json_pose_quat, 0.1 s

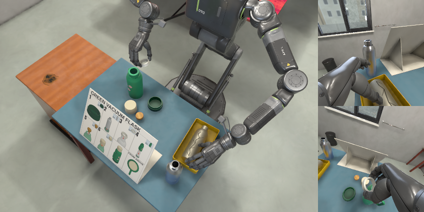R 452 -100 1029, 6 34 -94, 98 -18 0, 40, tips 17 18 125, 20 73 125, 4 73 125, -12 67 122, -28 69 109. L 607 315 850, 23 -57 -79, -96 -3 -27, 96, tips 15 12 123, 21 -106 124, 4 -106 125, -13 -107 122, -28 -104 102. Base. Camera 1032 419 1926, -42 -30 -86, -62 79 2
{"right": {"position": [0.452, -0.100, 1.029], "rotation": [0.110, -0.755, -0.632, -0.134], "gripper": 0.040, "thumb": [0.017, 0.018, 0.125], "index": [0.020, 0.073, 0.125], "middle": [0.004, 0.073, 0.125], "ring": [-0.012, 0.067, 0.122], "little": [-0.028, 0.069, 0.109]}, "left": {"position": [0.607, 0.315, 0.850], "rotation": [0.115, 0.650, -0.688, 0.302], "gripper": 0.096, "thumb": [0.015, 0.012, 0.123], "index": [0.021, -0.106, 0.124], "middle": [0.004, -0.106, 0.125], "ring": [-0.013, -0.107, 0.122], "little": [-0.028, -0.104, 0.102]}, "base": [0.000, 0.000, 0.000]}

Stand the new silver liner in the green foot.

{"right": {"rotation": [0.110, -0.755, -0.632, -0.135], "gripper": 0.025, "thumb": [0.017, 0.035, 0.122], "index": [0.019, 0.061, 0.123], "middle": [0.004, 0.066, 0.124], "ring": [-0.012, 0.066, 0.122], "little": [-0.028, 0.068, 0.109]}, "left": {"position": [0.620, 0.320, 0.849], "rotation": [0.168, 0.705, -0.585, 0.364], "index": [0.021, -0.105, 0.124]}}
